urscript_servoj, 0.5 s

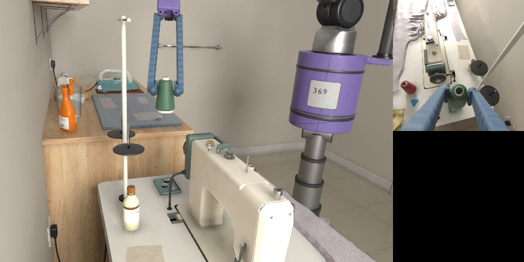R joints 47 45 95 42 41 -106, 701 -464 348, 40 21 -89, 44 -90 -1, 52. Torso joints 384. Camera 1633 52 550, -88 -37 -31, -41 91 5
servoj([0.8244, 0.7868, 1.6531, 0.7285, 0.7077, -1.8463])
rq_move(185)
set_torso([0.384])

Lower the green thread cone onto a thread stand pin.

servoj([0.7853, 0.8298, 1.4835, 0.6582, 0.6267, -1.3980])
rq_move(198)
